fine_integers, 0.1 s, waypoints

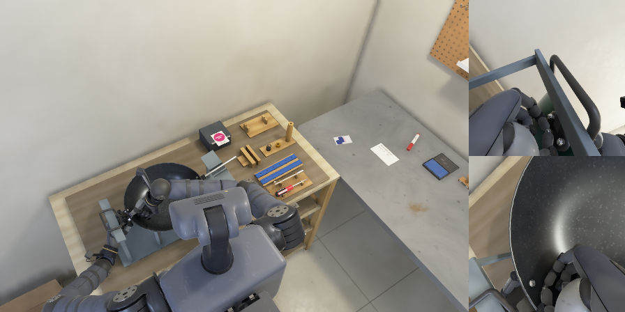R 529 110 166, 3 85 -53, 42 -49 -76, 0, tips 17 36 106, 19 56 108, 7 44 74, -10 41 66, -21 39 60. L 533 110 165, 0 -93 37, -100 1 0, 0, tips 18 -37 106, 19 -55 108, 7 -44 68, -10 -41 60, -22 -41 55. Base. Camera -295 183 1478, 52 -34 -78, -52 -85 2
52939,10981,16645,-20920,-4412,-2922,0,1695,3602,10615,1853,5634,10778,661,4355,7444,-980,4070,6601,-2144,3891,5958,53329,10967,16491,9243,-9245,13568,0,1817,-3654,10629,1868,-5501,10790,669,-4372,6803,-1027,-4077,6045,-2164,-4053,5462,0,0,0

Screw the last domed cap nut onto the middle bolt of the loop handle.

52934,10959,16621,-20931,-4458,-2928,0,1722,3313,10613,1889,5254,10771,657,4360,7459,-991,4076,6539,-2075,3877,5880,53350,11008,16507,9193,-9200,13688,81,1832,-3822,10457,1884,-5291,10675,666,-4376,6818,-952,-4007,6149,-2123,-4048,5456,0,0,11
